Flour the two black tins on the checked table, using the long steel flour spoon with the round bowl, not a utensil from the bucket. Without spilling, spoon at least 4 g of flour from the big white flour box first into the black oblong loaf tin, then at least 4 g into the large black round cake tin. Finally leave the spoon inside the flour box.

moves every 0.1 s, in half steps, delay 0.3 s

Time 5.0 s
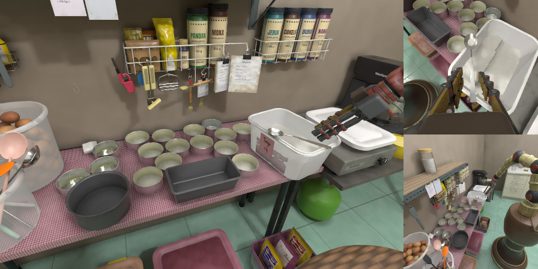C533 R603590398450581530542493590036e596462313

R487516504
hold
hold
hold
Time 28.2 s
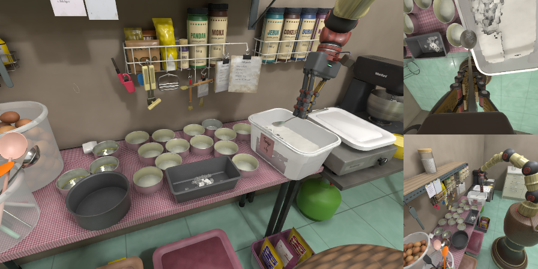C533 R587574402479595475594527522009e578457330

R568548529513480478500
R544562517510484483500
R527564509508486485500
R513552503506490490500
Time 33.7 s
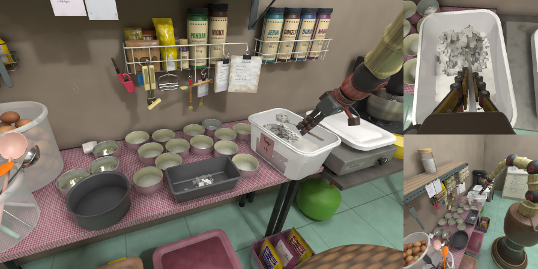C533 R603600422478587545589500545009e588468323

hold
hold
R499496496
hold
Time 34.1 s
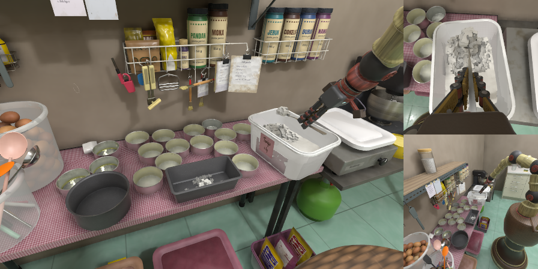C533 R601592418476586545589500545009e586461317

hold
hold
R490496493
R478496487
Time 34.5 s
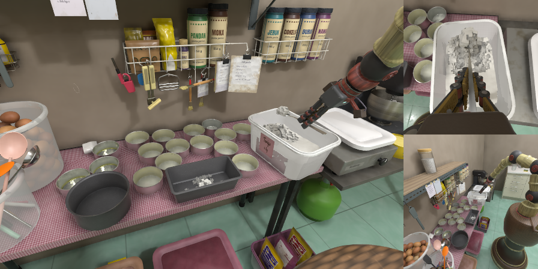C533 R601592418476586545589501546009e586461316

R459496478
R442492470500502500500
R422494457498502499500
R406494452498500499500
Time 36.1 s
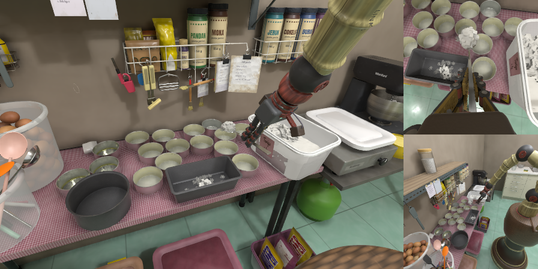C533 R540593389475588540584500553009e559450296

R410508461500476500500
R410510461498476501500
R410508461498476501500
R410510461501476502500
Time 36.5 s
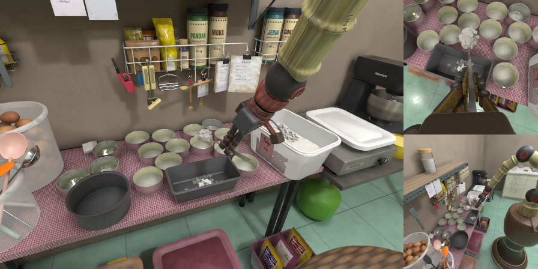C533 R522596381469588535575500566009e553450295

R409510463501476502500
R409508463501476502500
R407508464498476501500
R407508464498476501500
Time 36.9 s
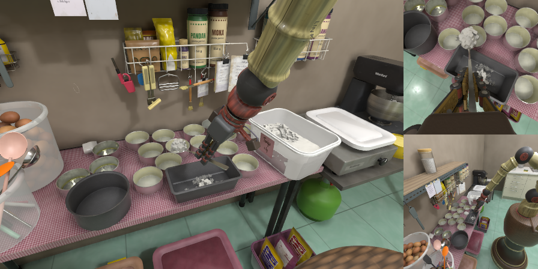C533 R503598373464589529563500578009e546452294

R405508466500476500500
R407510466501476502500
R407510466501478502500
R412510466498482501500
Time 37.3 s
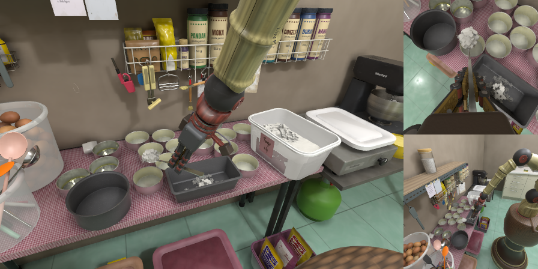C533 R484601366461589522549500587009e539454295

R417512469499486498500
R423514470499488496500
R438514472499492496500
R452510478498496499500
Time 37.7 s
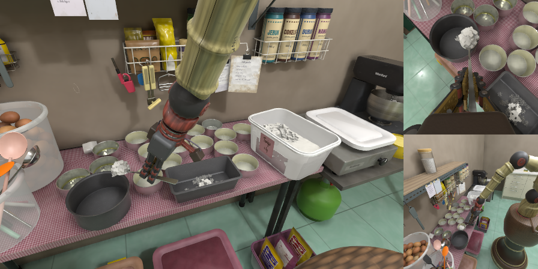C533 R465604359459590516537500593009e529457297

R471506485498500499500
R483500492
R495498495500500500500
hold
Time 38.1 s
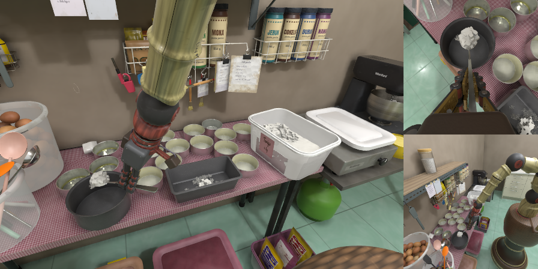C533 R452608354461591513532500595009e519458299

hold
hold
hold
hold
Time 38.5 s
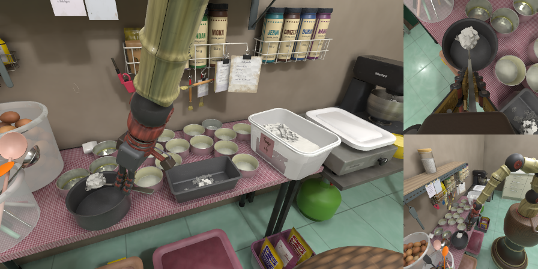C533 R451608354462591513533500595009e517459299

R504496499
R506496500
hold
R504496501
hold
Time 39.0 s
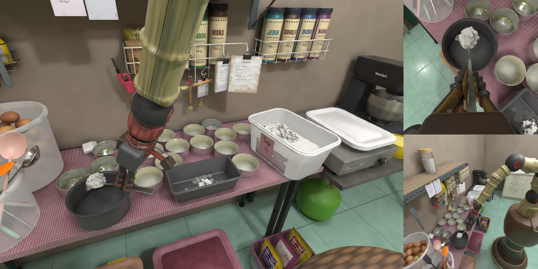C533 R451608354462591513533500595009e517459299

hold
R501496498498502499500
R499496496492504500500
R499496496484506500500
R499496496477510500500
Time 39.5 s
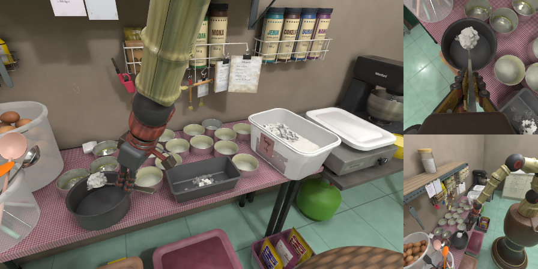C533 R451608354462591513533500595009e517459300

R495496495471514500500
R492496492467516501500
R493496491463518502500
R493494491463518502500
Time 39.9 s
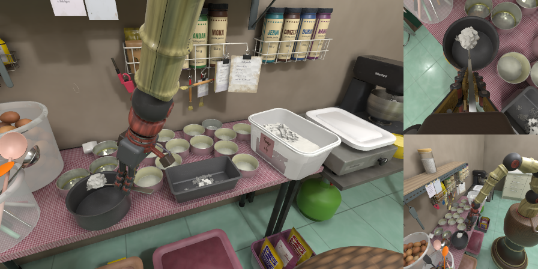C533 R451608354462593505537510593009e515458304

R494494493464520504500
R494494493466520505500
R496494493467520507500
R496492495467520509500
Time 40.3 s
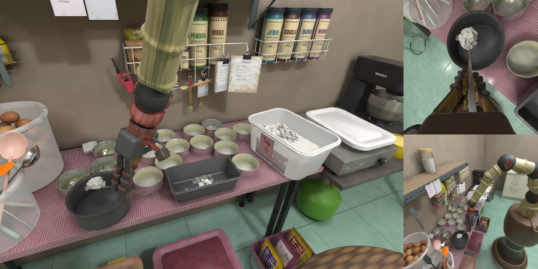C533 R449608352462591487547531582009e513459312

R496494495465520510500
R497494497468522511500
R496494495468522511500
R498494494468522511500
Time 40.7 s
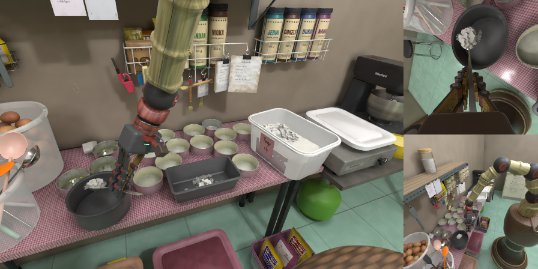C533 R447607351455585472556551565009e513464319

R498494492468522511500
R498494494468524513500
R496494493470524512500
R496494495470524512500
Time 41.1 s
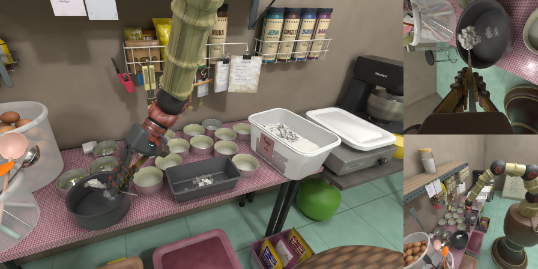C533 R446607350445574461560568542009e515470325

R496496493470524512500
R498496492471524514500
R498496492471524514500
R498496492471524514500
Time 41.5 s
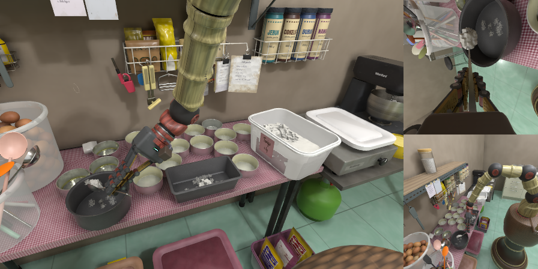C533 R445606349432560457559579516009e517476330

R496494493471526514500
R496496493473526516500
R496496493473528516500
R495496491473528516500
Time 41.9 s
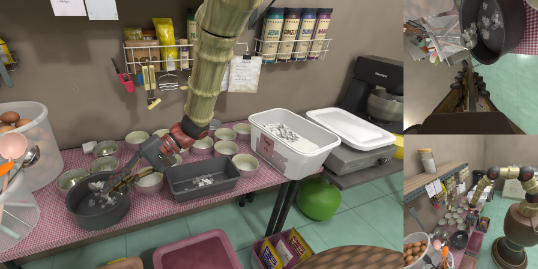C533 R444606348422546458553584493009e519482334

R495496491473528516500
R495496491475526515500
R496496493475526515500
R496496493476528517500
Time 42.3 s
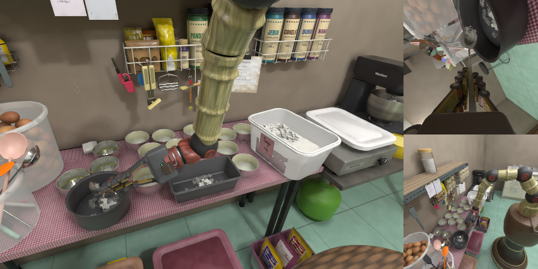C533 R442606347410528468539585465009e520489336

R496496493480526516500
R496496493483522513500
R496494495488516510500
R499496496491510507500
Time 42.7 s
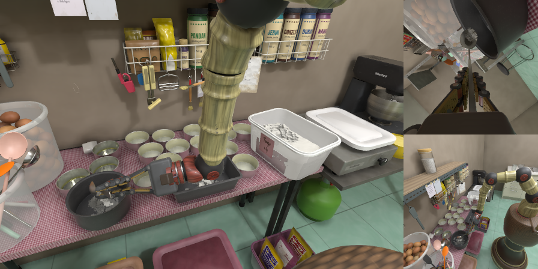C533 R441606346403514482521580444009e519495336

Re490506509
hold
hold
hold
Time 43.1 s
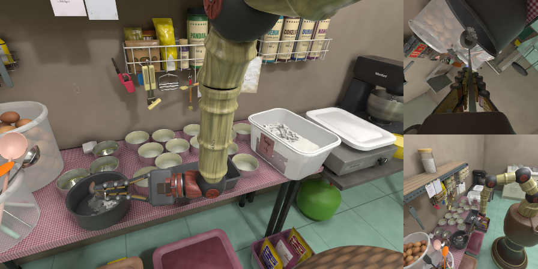C533 R440606345400505493508576435009e516499335

R503496497
hold
hold
hold
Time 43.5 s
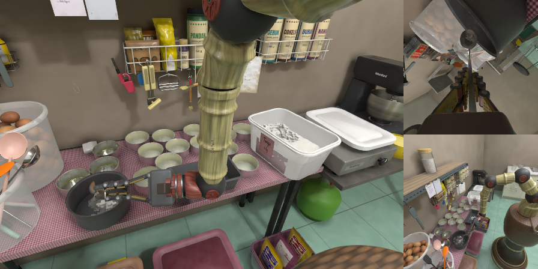C533 R440606345400505494508575435009e516499335

hold
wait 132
R502494499501498498500
R504490501505496495500
R507482504509490489500
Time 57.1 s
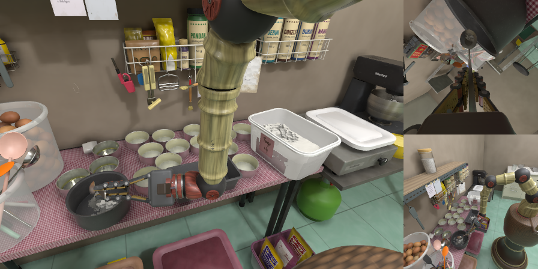C533 R440606345400505494508575435009e516499335

R509478504515486486500
R512472505519480480500
R512472505523478477500
R512468507524478475500
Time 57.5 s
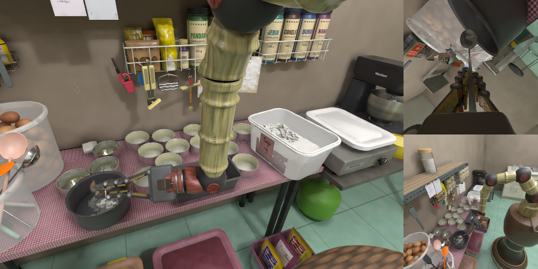C533 R441604345401511490515577438009e517496335

R512468507524478475500
R512468507522478475500
R515470510522478475500
R529472515522478475500
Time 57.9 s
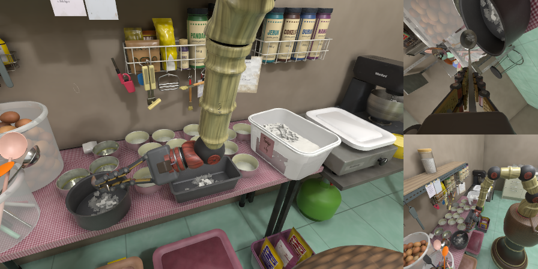C533 R443599347407529479535582454009e521482332

R546472524522480475500
R570474535523482477500
R586478540523482479500
R598480547523484479500
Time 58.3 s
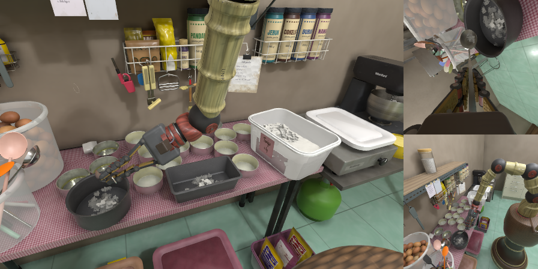C533 R447594349417548472555579474009e523468327

R604480552521484478500
R606480553521484478500
R606480552523484477500
R606482552523484477500
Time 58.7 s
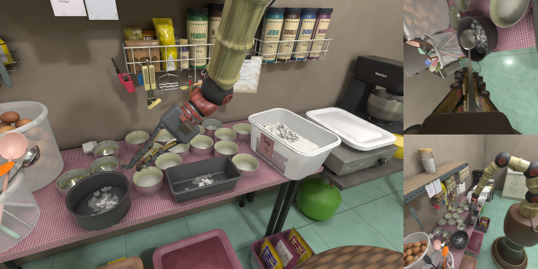C533 R464590358429564472568573493009e531458324

R606482552523484477500
R606482553523484477500
R608482551523484477500
R608482551522486475500
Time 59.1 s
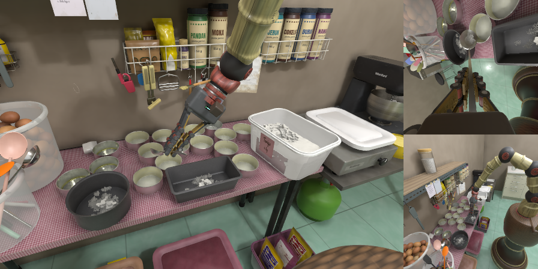C533 R485587369443578476579561511009e540451322

R608482551522486475500e524480497
R606482552522486475500
R606484553524486475500
R608486551524488475500
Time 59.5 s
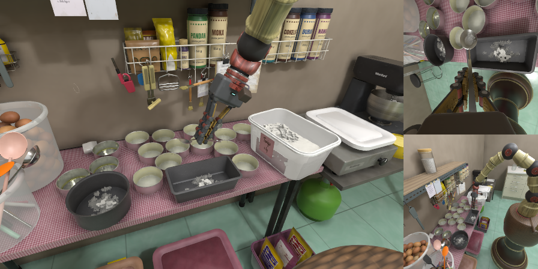C533 R507584380458589484585545528009e547446319

R607484549524488475500
R607484549522488475500
R605488550522488475500
R608494551521492478500
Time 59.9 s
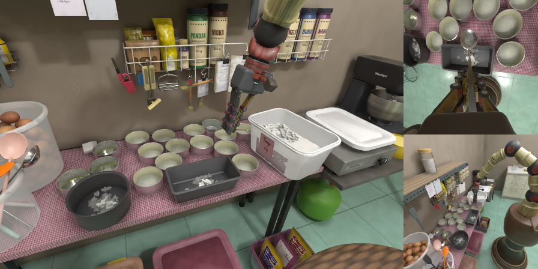C533 R528581391474597496588525541009e552442317

R607500549519496484500
R607508547514500492500
R604514546514502498500
R604520546513504503500
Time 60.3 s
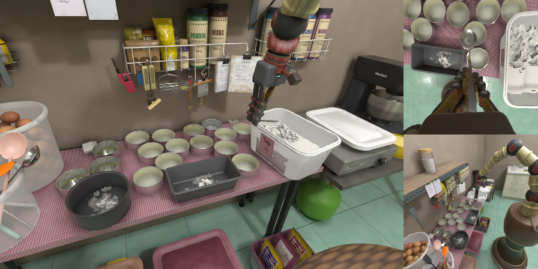C533 R550579401489599509587505550009e557441316

R602526544512506505500
R594536538512506507500
R582548533515506508500
R563566524519504507500
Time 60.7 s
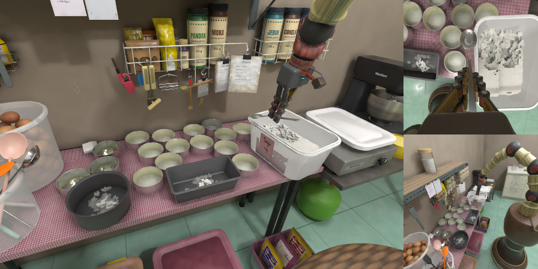C533 R571582411490598519587500548009e566444319

R544580517519502509500
R527590509519502509500
R518590503519502509500
R508576500517500508500
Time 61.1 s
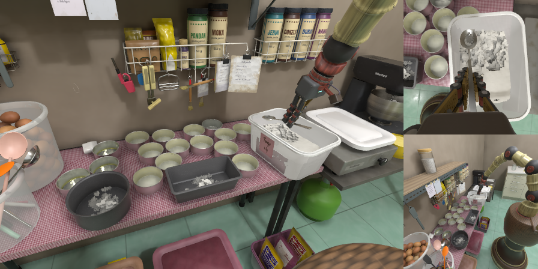C533 R586593418485595528589500546009e576453325

R503558495512500507500
R499536496507500504500
R496522495505500503500
R498508499
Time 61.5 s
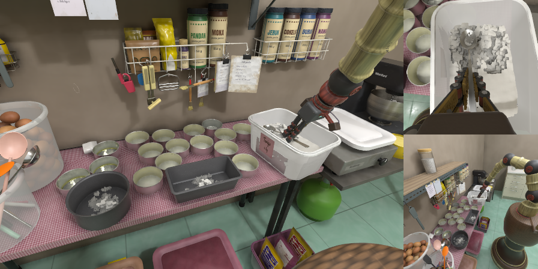C533 R590610420480590539589500546009e582466328

hold
hold
hold
hold
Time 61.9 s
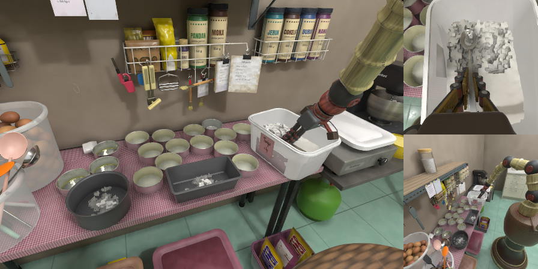C533 R590615420479588541589500546009e584472328

R497496497
R495496495
R495496495
hold
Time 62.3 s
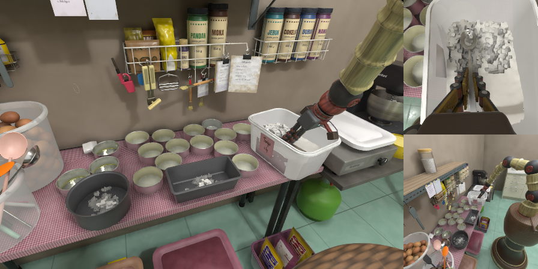C533 R590615420478588541589500546009e584472328

hold
hold
hold
hold
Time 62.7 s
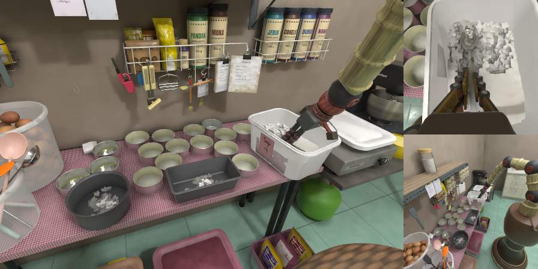C533 R590614419479588541589500545009e583472328

hold
hold
hold
hold
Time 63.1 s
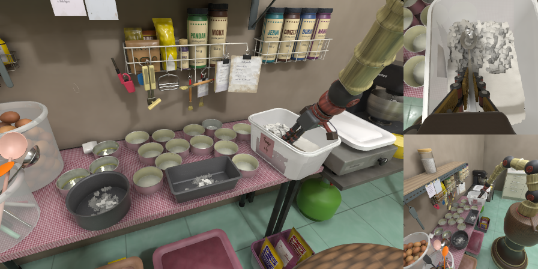C533 R590615419478588541589500546009e583472328

hold
hold
hold
hold
